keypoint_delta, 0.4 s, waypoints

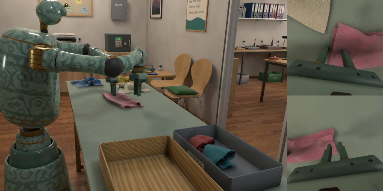R -26 383 1374, -1 100 2, 51 2 -86, 22. L -186 454 1609, 4 99 -10, 32 -10 -94, 43. Base. Camera 469, 1 28 96, 100 -2 0

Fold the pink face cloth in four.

R496524526501500495499500505 L500505500501500496498500504 B500500500
